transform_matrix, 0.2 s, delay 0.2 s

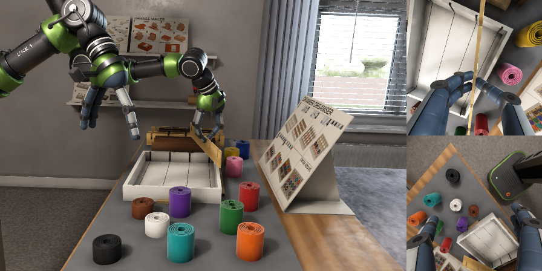R 416 -247 243, 0 0 -100, -82 58 0, 126, tips 0 -75 146, 12 74 147, -12 74 147. L 629 96 142, -9 3 -100, 95 30 -8, 0, tips 0 8 145, 12 -8 146, -12 -8 146. Base. Camera 607 -985 415, 1 97 -24, 100 0 4
right matrix: -0.575 -0.818 0.001 0.416 -0.818 0.575 -0.001 -0.247 0.000 -0.001 -1.000 0.243; gripper: 0.126; thumb: 0.000 -0.075 0.146; index: 0.012 0.074 0.147; middle: -0.012 0.074 0.147
left matrix: -0.296 0.951 -0.092 0.629 0.954 0.299 0.028 0.096 0.054 -0.079 -0.995 0.142; gripper: 0.000; thumb: 0.000 0.008 0.145; index: 0.012 -0.008 0.146; middle: -0.012 -0.008 0.146
base: 0.000 0.000 0.000

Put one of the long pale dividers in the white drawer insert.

left matrix: -0.052 0.994 -0.101 0.641 0.998 0.055 0.035 0.051 0.040 -0.099 -0.994 0.129; thumb: 0.000 -0.012 0.133; index: 0.012 0.009 0.138; middle: -0.012 0.009 0.138
